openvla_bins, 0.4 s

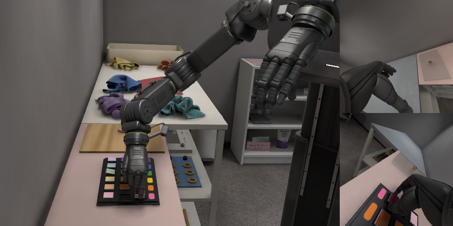R -75 199 923, -5 95 32, 10 33 -94, 12, tips 12 22 105, 12 56 105, 6 38 53, -9 36 47, -18 35 43. L 170 -22 583, -5 95 32, 75 -18 64, 81, tips 13 10 103, 18 -89 104, 3 -90 105, -11 -90 102, -24 -88 86. Base. Camera 519, 5 -95 -32

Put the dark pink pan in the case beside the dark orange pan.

129 130 129 128 124 126 0 127 124 129 128 132 129 128 128 128 128 128 128 128 128 128 128 128 128 128 128 128 255 128 128 128 128 128 128 128 128 128 128 128 128 128 128 128 128 128 128
